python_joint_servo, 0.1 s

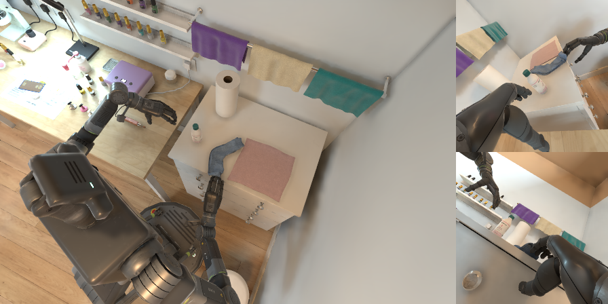R joints 11 41 -70 97 -116 -50 145, 373 -66 298, 77 49 -40, 34 21 91, 66, tips 15 7 125, 21 87 126, 4 88 125, -13 88 122, -28 90 109. L joints 7 38 13 120 73 -86 -31, 390 279 431, 11 -14 -98, -63 75 -18, 96, tips 15 12 123, 21 -106 124, 4 -106 125, -13 -107 122, -28 -104 102. Torso joints 297. Base. Camera 148 -302 1397, 33 25 -91, 69 -73 5
right.servo_j([0.194, 0.713, -1.229, 1.691, -2.026, -0.875, 2.523])
right.gripper.move(0.066)
right.move_thumb(0.015, 0.007, 0.125)
right.move_index(0.021, 0.087, 0.126)
right.move_middle(0.004, 0.088, 0.125)
right.move_ring(-0.013, 0.088, 0.122)
right.move_little(-0.028, 0.090, 0.109)
left.servo_j([0.123, 0.666, 0.222, 2.093, 1.274, -1.501, -0.535])
left.gripper.move(0.096)
left.move_thumb(0.015, 0.012, 0.123)
left.move_index(0.021, -0.106, 0.124)
left.move_middle(0.004, -0.106, 0.125)
left.move_ring(-0.013, -0.107, 0.122)
left.move_little(-0.028, -0.104, 0.102)
torso.move(0.297)
base.move(0.000, 0.000, 0.000)

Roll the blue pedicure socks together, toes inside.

right.servo_j([0.184, 0.735, -1.174, 1.791, -1.908, -0.748, 2.410])
right.move_thumb(0.015, 0.006, 0.125)
right.move_middle(0.004, 0.087, 0.125)
